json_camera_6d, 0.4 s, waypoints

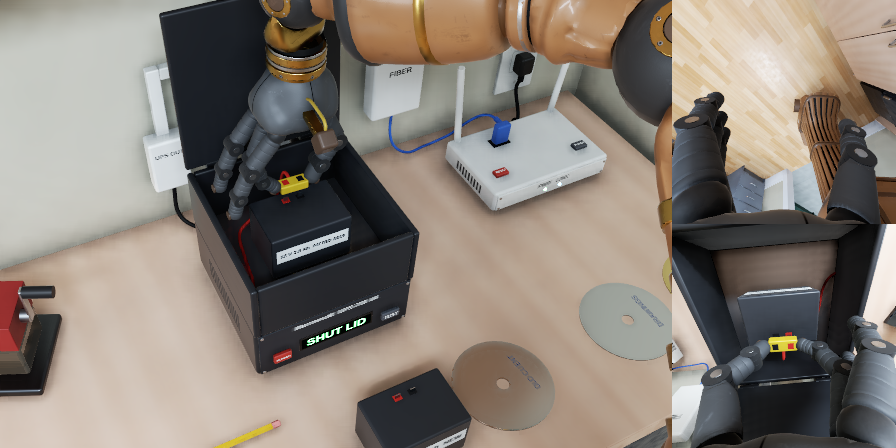R -50 -53 857, -7 70 71, -89 28 -36, 29, tips 0 -25 145, 23 77 145, 0 21 146, -23 78 145. L -298 624 156, -2 69 72, 32 -68 66, 126, tips 0 76 145, 23 -74 147, 0 -74 147, -23 -74 147. Camera 767, 2 -69 -72
{"right": {"position": [-0.050, -0.053, 0.857], "rotation": [0.445, 0.658, -0.607, -0.893, 0.275, -0.355], "gripper": 0.029, "thumb": [0.000, -0.025, 0.145], "index": [0.023, 0.077, 0.145], "middle": [0.000, 0.021, 0.146], "ring": [-0.023, 0.078, 0.145]}, "left": {"position": [-0.298, 0.624, 0.156], "rotation": [-0.949, -0.244, 0.202, 0.316, -0.681, 0.660], "gripper": 0.126, "thumb": [0.000, 0.076, 0.145], "index": [0.023, -0.074, 0.147], "middle": [0.000, -0.074, 0.147], "ring": [-0.023, -0.074, 0.147]}}

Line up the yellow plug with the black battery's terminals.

{"right": {"position": [-0.050, -0.040, 0.872], "rotation": [0.433, 0.662, -0.612, -0.900, 0.287, -0.327], "gripper": 0.014, "thumb": [0.000, -0.015, 0.142], "index": [0.023, 0.078, 0.145], "middle": [0.000, 0.006, 0.141], "ring": [-0.023, 0.078, 0.145]}, "left": {"position": [-0.299, 0.624, 0.156], "rotation": [-0.948, -0.244, 0.202, 0.316, -0.681, 0.660], "gripper": 0.126, "thumb": [0.000, 0.076, 0.145], "index": [0.023, -0.074, 0.147], "middle": [0.000, -0.074, 0.147], "ring": [-0.023, -0.074, 0.147]}}
